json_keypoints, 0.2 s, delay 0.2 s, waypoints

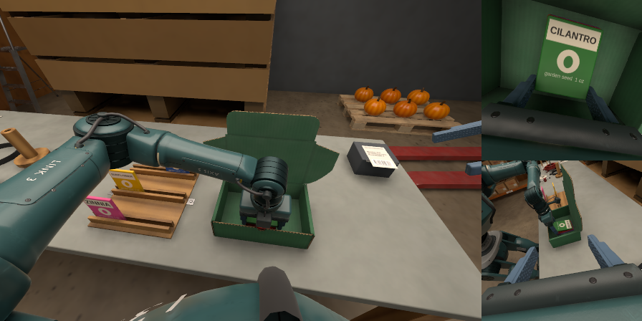R 433 -333 280, 4 89 -45, 100 -7 -4, 88. L 385 -3 34, 15 1 -99, 0 -100 -1, 84. Base. Head 9 41. Camera 112 13 488, 74 11 -66, 15 -99 0
{"right": {"points": [427.7, -440.2, 333.9, 378.8, -329.7, 281.8, 486.5, -337.0, 277.2]}, "left": {"points": [367.4, -4.3, 152.7, 385.1, -55.3, 33.6, 385.5, 48.7, 34.5]}, "base": [0.0, 0.0, 0.000], "head": [0.151, 0.720]}

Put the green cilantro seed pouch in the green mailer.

{"right": {"points": [427.3, -439.6, 335.5, 378.7, -329.6, 282.0, 486.4, -337.2, 277.7]}, "left": {"points": [372.3, -3.8, 141.7, 383.1, -53.7, 21.7, 382.7, 48.1, 22.5]}, "base": [-0.1, -0.2, 0.000], "head": [0.150, 0.718]}
